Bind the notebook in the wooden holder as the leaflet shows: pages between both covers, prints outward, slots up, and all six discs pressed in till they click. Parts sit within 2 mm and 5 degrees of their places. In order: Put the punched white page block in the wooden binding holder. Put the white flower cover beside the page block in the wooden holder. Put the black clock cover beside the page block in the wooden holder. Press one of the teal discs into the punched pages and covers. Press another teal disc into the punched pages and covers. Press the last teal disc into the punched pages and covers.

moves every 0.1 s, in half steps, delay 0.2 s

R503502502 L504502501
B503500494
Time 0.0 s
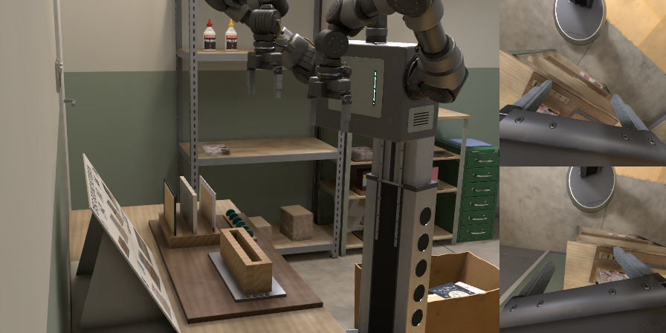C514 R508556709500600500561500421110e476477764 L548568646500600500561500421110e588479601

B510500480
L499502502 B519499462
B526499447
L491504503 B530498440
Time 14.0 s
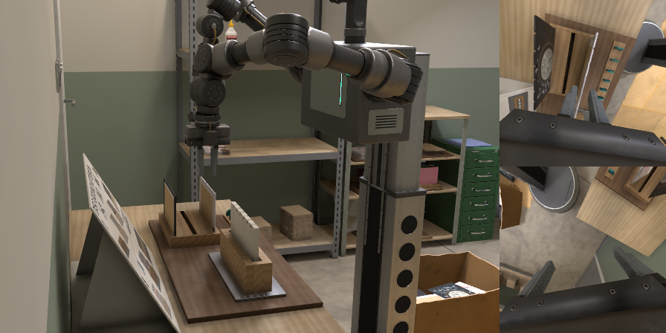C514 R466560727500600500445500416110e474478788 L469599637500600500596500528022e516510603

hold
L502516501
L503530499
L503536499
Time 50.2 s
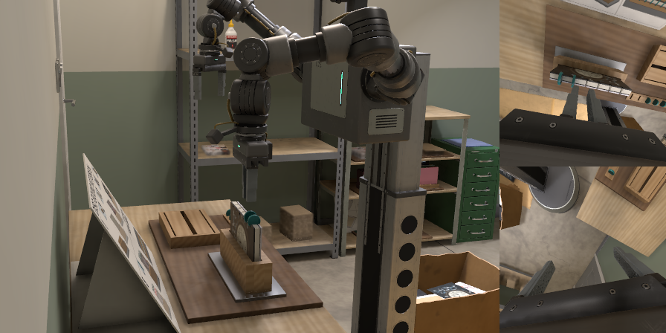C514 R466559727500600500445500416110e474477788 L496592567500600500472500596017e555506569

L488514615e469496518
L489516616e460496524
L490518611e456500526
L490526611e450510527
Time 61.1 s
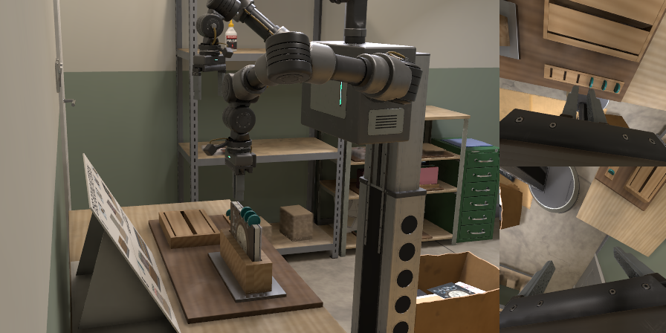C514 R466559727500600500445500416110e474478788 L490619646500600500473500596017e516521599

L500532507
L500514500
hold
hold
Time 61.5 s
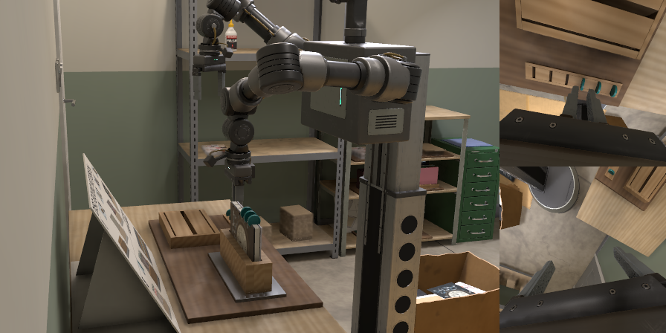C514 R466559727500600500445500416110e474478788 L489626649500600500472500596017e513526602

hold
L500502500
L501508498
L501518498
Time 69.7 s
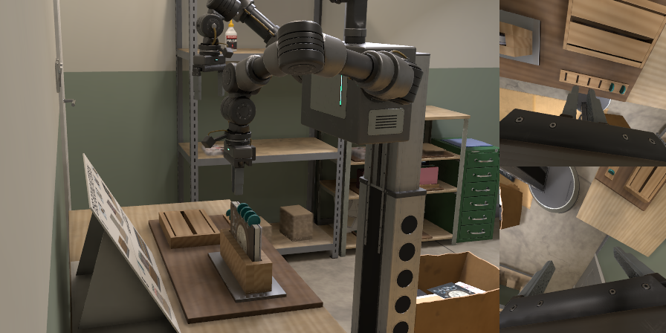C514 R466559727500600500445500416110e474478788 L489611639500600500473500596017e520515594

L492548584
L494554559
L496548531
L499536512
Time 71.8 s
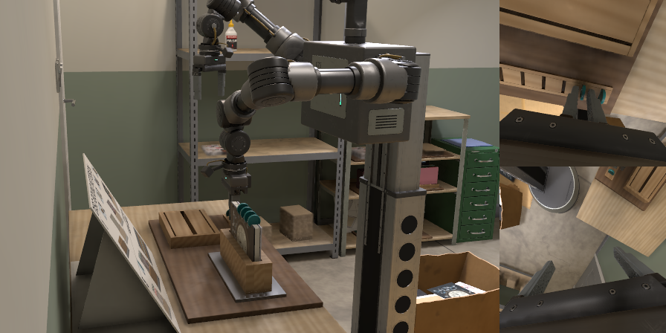C514 R466559727500600500445500416110e474478788 L487634657500600500473500596007e508534609

hold
hold
L500488500e500482500
L501476498
L502454494
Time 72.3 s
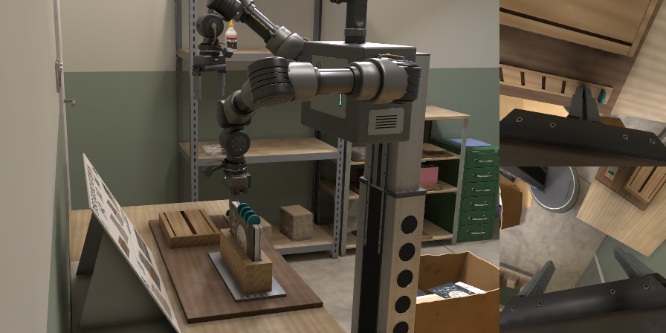C514 R466559727500600500445500416110e474478788 L487634657500600500473500596004e508533609

L501438484
L500434457
L502440429
L503446410
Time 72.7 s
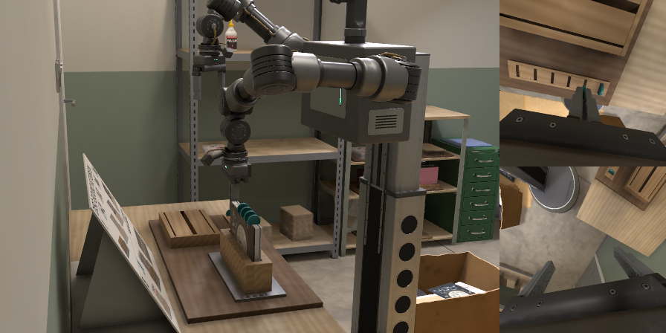C514 R466560727500600500445500416110e474478788 L487624655500600500473500596004e510527608

L504446401
L504446401
L505444402e561456442
L503444403e561456449
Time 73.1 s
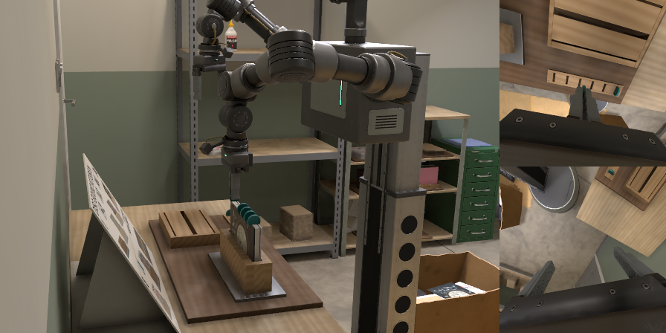C514 R466560727500600500445500416110e474478788 L488613637500600501473499596004e519518595

L502444400
L502446400
L504450401
L504458397
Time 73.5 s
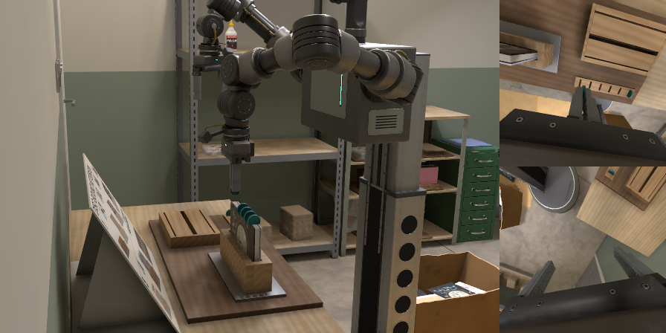C514 R466559727500600500445500416110e474478788 L488602618500600501473499596004e532510584

L507470394
L507486394
L508496395e535498477
L508504409
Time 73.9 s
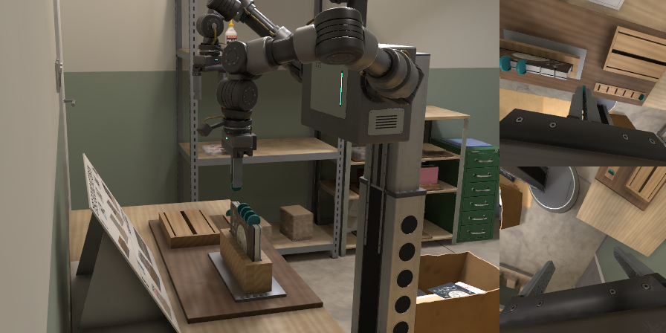C514 R466559727500600500445500416110e474478788 L489595597500600501473499596004e543506576

L507506425
L506510451
L505510472
L502508489
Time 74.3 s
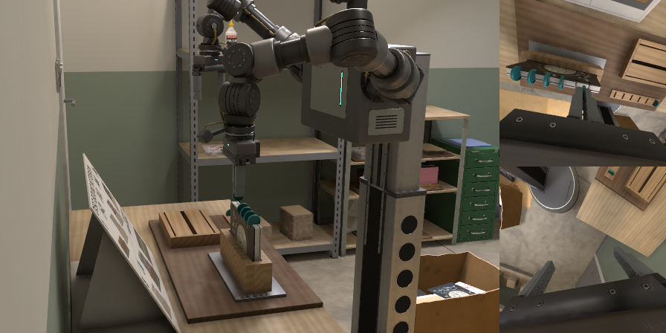C514 R466559727500600500445500416110e474478788 L491596579500600501473499596004e549507571

hold
L500500500
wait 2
L500504500
L502510501
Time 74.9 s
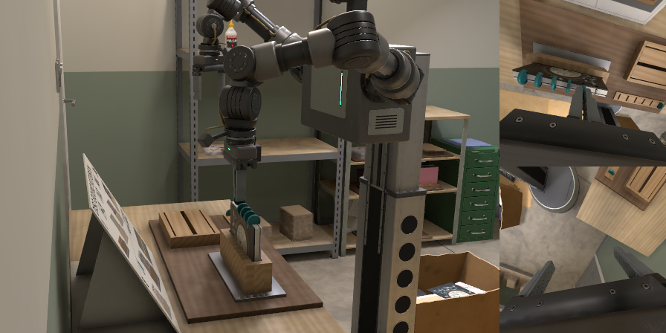C514 R466559727500600500445500416110e474478788 L491597577500600500473500596004e549508571

L502514501
L500512500
L500510500
L500510500
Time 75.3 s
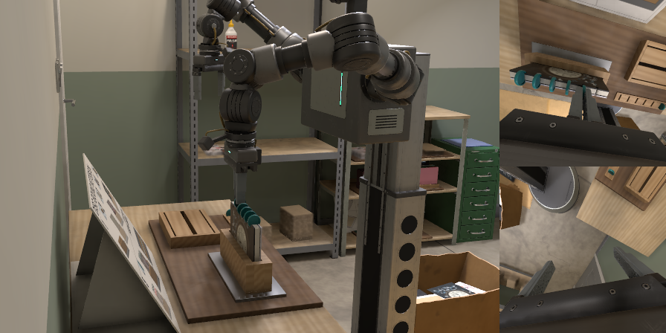C514 R466559727500600500445500416110e474478788 L491599577500600500473500596004e549509571

L500510500
L500508500
hold
hold
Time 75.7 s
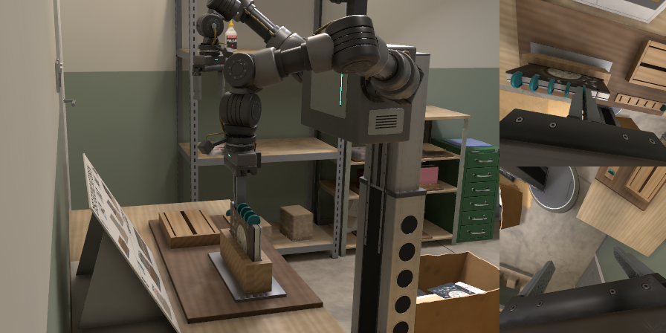C514 R466559727500600500445500416110e474478788 L491600577500600500473500596004e549510571

hold
L498500499
hold
hold
hold
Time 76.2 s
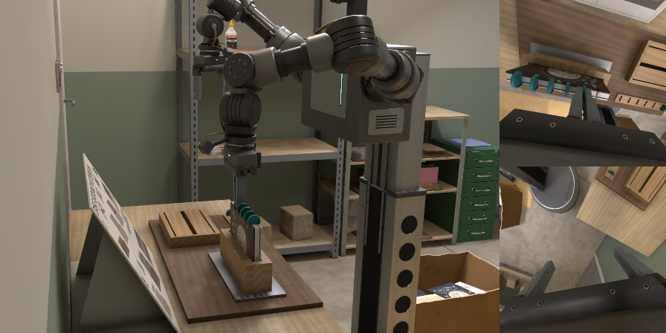C514 R466560727500600500445500416110e474478788 L491600577500600500473500596004e549510571

L500500500
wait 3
L500500500500500500514
L500500500500500500510
hold
hold
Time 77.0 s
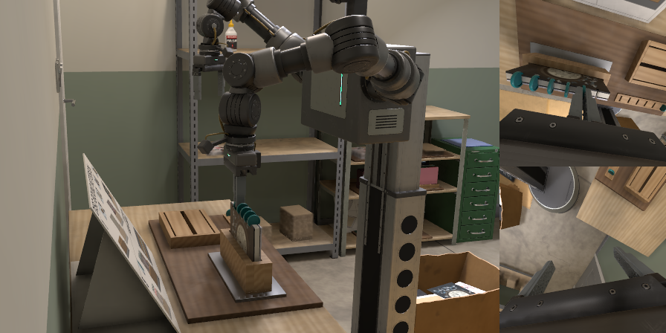C514 R466559727500600500445500416110e474478788 L491600577500600500473500596004e549510571

L500498500
L502488501
L502476501
L502460501
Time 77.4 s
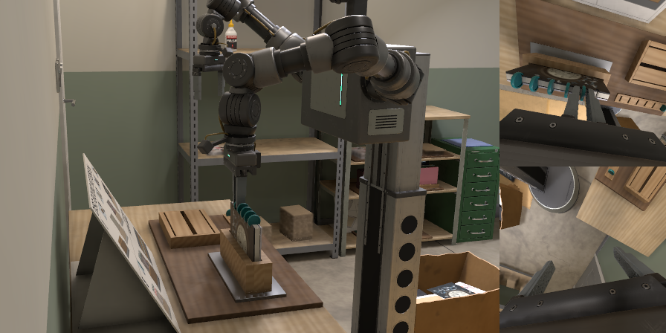C514 R466559727500600500445500416110e474478788 L491600577500600500473500596014e549510571

L502454508500500500503
L501468527
L501492552
L502512579
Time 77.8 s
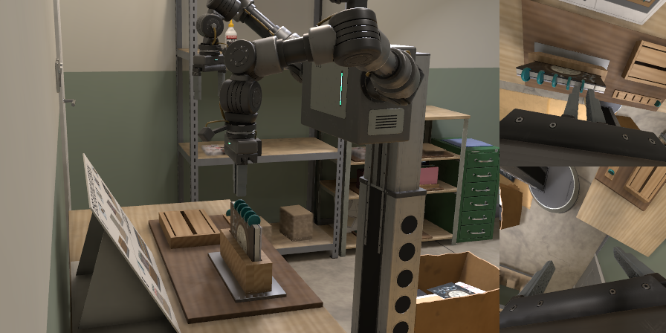C514 R466559727500600500445500416110e474478788 L491592579500600500473499596017e550506572

L503522599
L503528610e464504521
L501530614500500500500
L494532616
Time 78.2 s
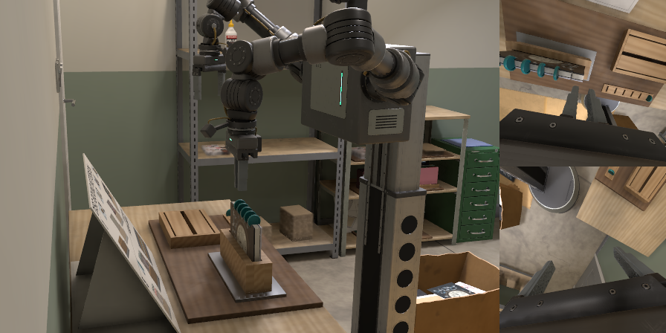C514 R466559727500600500445500416110e474478788 L492595594500600500473500596017e547507573

L491534614
L488540615
L487540612
L486538611e429522566
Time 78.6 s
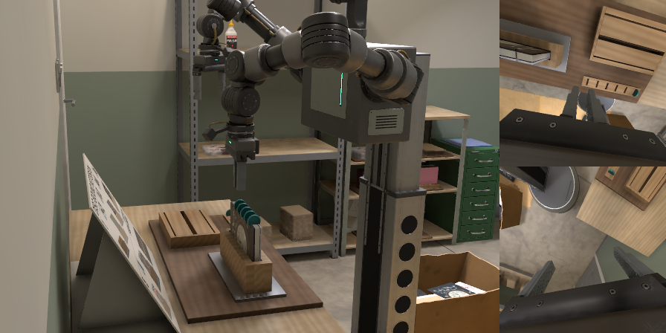C514 R466559727500600500445500416110e474478788 L491602618500600500473500596017e536509580

L487538612e431520574
L486538614
L487538612
L487538609
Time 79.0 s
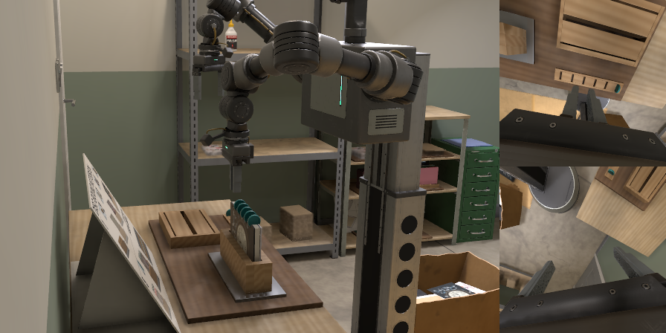C514 R466560727500600500445500416110e474478788 L488610640500600500473500596017e522513593

L487540602
L490546580
L493550553
L498544525
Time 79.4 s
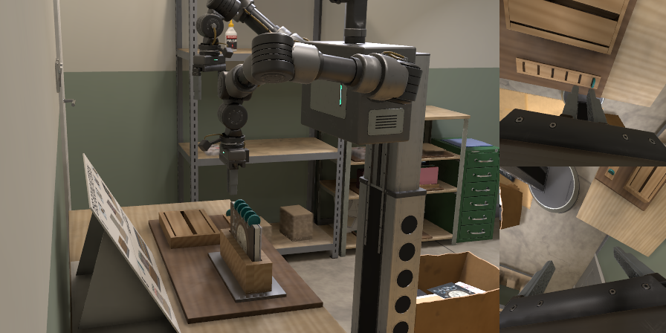C514 R466559727500600500445500416110e474478788 L485618661500600500473500596017e510520610

L500530507
L500514500
L501506498
hold
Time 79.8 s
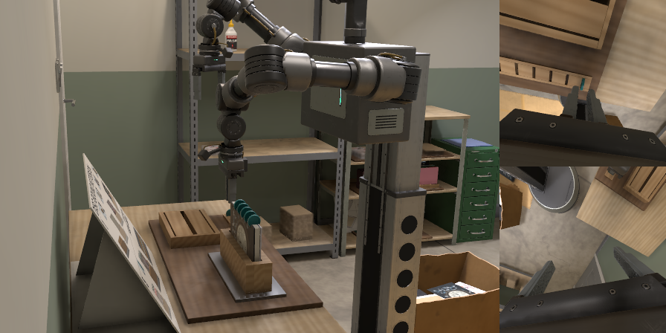C514 R466559727500600500445500416110e474478788 L485626666500600500473500596017e506527616

hold
L500500500
L500508500
L500516500
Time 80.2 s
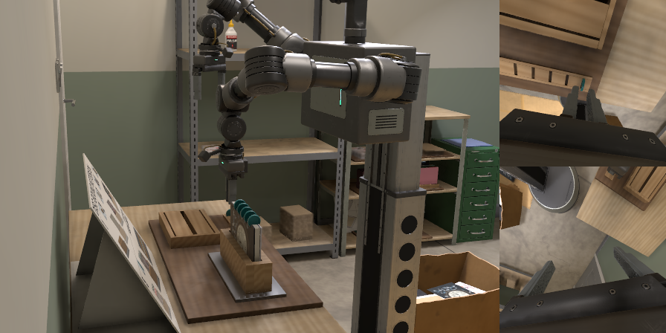C514 R466559727500600500445500416110e474478788 L485626666500600500473500596017e506528616

L500530500
L500538500
L500534500
L500522500
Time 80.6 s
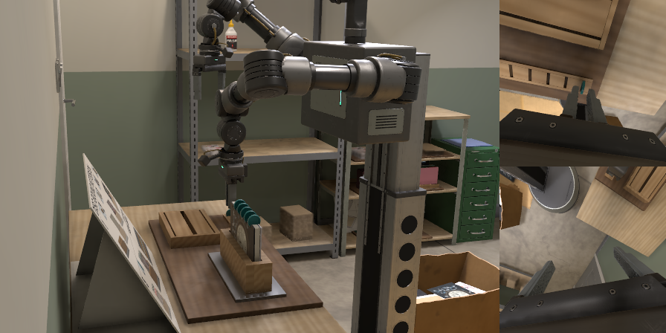C514 R466559727500600500445500416110e474478788 L484630666500600500473500596017e505530617

L500510500
hold
hold
L500500500500500500483
